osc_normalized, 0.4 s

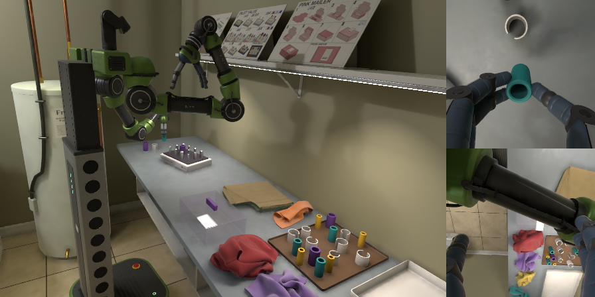R 233 -342 1450, 0 0 -100, 100 0 0, 126, tips 0 -75 146, 12 74 147, -12 74 147. L 571 569 974, 0 0 -100, 47 88 0, 22, tips 0 20 145, 12 -19 147, -12 -19 147. Base. Camera -396 -1380 1590, 59 74 -32, 79 -61 5

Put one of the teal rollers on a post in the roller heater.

[0.000, 0.000, 0.000, 0.000, 0.000, 0.000, -1.00, 0.000, 0.000, 0.000, 0.000, 0.000, 0.000, 0.000, 0.000, 0.000, -0.040, -0.513, 0.249, -0.004, -0.001, -0.212, 0.88, 0.000, -0.016, -0.007, 0.000, 0.007, -0.005, 0.000, 0.007, -0.006, 0.000, 0.000, 0.000]
